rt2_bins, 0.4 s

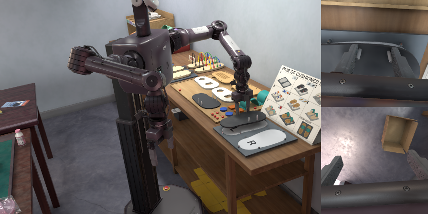R 389 -476 265, 0 0 -100, 0 100 0, 110. L 436 302 72, 0 0 -100, 67 75 0, 55. Base. Camera 993 -1362 953, -50 76 -42, 86 50 -13

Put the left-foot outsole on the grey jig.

0 128 128 128 128 128 128 0 133 124 115 128 127 133 148 128 128 128
